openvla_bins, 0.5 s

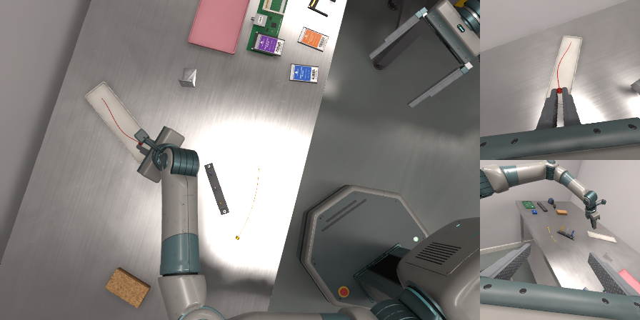R 343 -182 823, -71 58 39, -64 -77 -1, 128. L -264 -41 1012, -52 -20 83, 50 -86 10, 11. Camera 1098, 0 -12 -99

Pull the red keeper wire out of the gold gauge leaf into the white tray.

128 128 128 128 128 128 255 122 127 129 128 128 131 0
